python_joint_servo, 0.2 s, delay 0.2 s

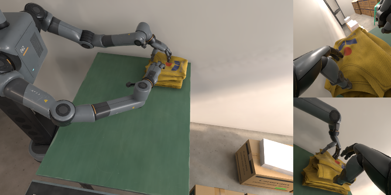R joints 55 35 -58 56 -23 34 83, 728 -4 127, 32 59 -74, 34 66 67, 71, tips 17 3 124, 28 91 125, 6 91 125, -16 90 121. L joints 51 13 -13 62 13 -70 20, 772 165 86, 4 -2 -100, -100 2 -4, 85, tips 17 4 124, 28 -97 125, 6 -98 125, -17 -98 121. Torso joints 556. Base. Camera 635 -767 858, 4 63 -78, 100 -4 2
right.servo_j([0.957, 0.617, -1.007, 0.974, -0.408, 0.595, 1.449])
right.gripper.move(0.071)
right.move_thumb(0.017, 0.003, 0.124)
right.move_index(0.028, 0.091, 0.125)
right.move_middle(0.006, 0.091, 0.125)
right.move_ring(-0.016, 0.090, 0.121)
left.servo_j([0.891, 0.219, -0.232, 1.088, 0.230, -1.227, 0.355])
left.gripper.move(0.085)
left.move_thumb(0.017, 0.004, 0.124)
left.move_index(0.028, -0.097, 0.125)
left.move_middle(0.006, -0.098, 0.125)
left.move_ring(-0.017, -0.098, 0.121)
torso.move(0.556)
base.move(0.000, 0.000, 0.000)

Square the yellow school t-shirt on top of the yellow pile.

right.servo_j([0.950, 0.598, -1.003, 0.966, -0.403, 0.590, 1.436])
right.gripper.move(0.052)
right.move_thumb(0.017, 0.015, 0.124)
right.move_index(0.027, 0.080, 0.125)
right.move_middle(0.006, 0.079, 0.125)
right.move_ring(-0.015, 0.079, 0.121)
left.servo_j([0.885, 0.218, -0.233, 1.091, 0.227, -1.223, 0.356])
left.gripper.move(0.084)
left.move_thumb(0.017, 0.005, 0.124)
left.move_index(0.028, -0.096, 0.125)
left.move_middle(0.006, -0.097, 0.125)
left.move_ring(-0.018, -0.098, 0.121)
